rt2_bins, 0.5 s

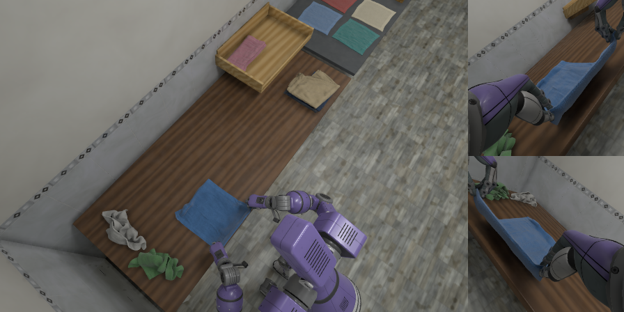R 439 -126 123, 17 7 -98, 91 37 18, 0, tips 15 39 125, 20 55 127, 4 52 125, -12 47 122. L 438 143 123, 17 -7 -98, -91 37 -18, 0, tips 18 -38 125, 24 -54 126, 5 -53 126, -13 -47 121. Base. Camera 311 231 1583, 24 -33 -91, -79 -62 2

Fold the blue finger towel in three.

0 131 128 128 127 128 126 255 128 128 128 128 128 128 128 128 128 128 128 128 131 128 127 128 128 130 255 128 128 128 128 128 128 128 128 128 128 128 128 128 128 128
